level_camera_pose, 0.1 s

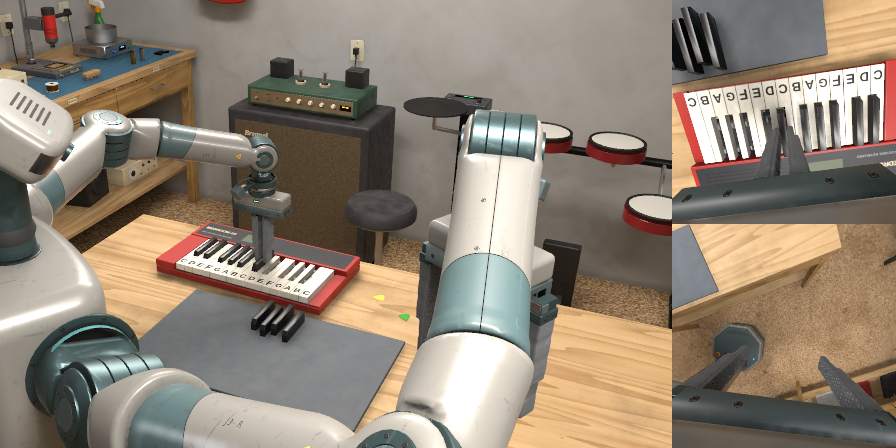R 162 504 673, 0 100 0, 63 0 -78, 128. L -155 857 1580, 0 100 0, -91 0 42, 11. Base. Camera 1776, 1 44 90, 100 -2 0
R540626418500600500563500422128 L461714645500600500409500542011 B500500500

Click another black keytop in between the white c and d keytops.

L461718645500600500409500542000
